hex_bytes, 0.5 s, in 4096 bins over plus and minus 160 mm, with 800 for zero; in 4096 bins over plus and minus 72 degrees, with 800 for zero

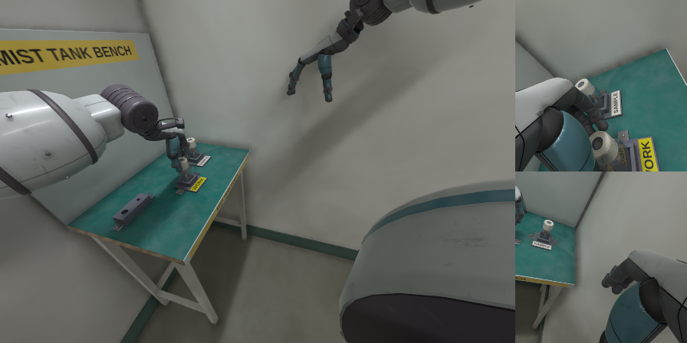R 176 146 634, 0 100 0, -75 0 66, 119, tips 21 -14 152, 30 130 154, 6 130 155. L -274 346 510, 1 100 0, 10 0 -100, 49, tips 22 -23 153, 34 -93 154, 9 -93 155. Base. Camera 1251, 0 61 79, 100 0 0

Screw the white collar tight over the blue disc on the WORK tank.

8008008008008008000008008008008008008008008008008147E27FA7F67FF22394A800800800800800800800800800800800800
